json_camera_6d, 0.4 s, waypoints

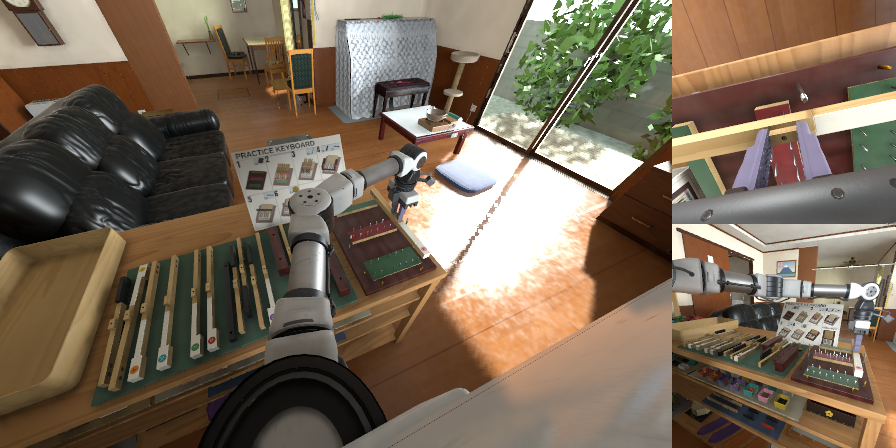R 220 -38 808, 1 69 72, 37 67 -64, 28. Base. Camera 665, 0 -69 -72
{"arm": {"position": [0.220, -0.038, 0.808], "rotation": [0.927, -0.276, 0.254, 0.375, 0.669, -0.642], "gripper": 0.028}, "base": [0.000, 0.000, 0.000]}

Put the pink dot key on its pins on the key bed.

{"arm": {"position": [0.221, -0.031, 0.815], "rotation": [0.927, -0.276, 0.253, 0.374, 0.671, -0.641], "gripper": 0.000}, "base": [0.000, 0.000, 0.000]}
